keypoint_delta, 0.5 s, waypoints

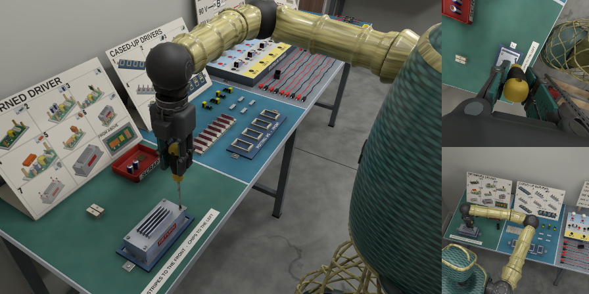R -87 512 588, 0 100 0, 90 0 -43, 31. Base. Camera 726, 2 62 78, 100 -3 0

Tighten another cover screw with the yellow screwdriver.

R500502501541501523458500476 B500500500
